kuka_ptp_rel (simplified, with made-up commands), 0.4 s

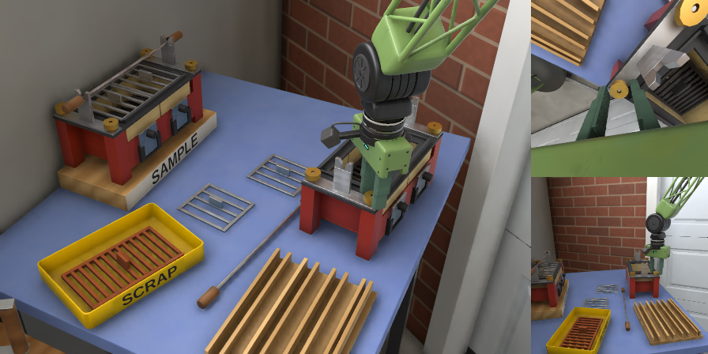R joints 4 33 112 0 35 89, 773 -49 124, 0 0 -100, 100 -5 0, 34. Torso joints 560. Base. Camera 66 416 797, 74 -29 -60, -35 -93 1

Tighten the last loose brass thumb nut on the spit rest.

PTP_REL {A1 -0.02, A2 -0.01, A3 0.03, A4 -0.18, A5 -0.08, A6 -35.20}
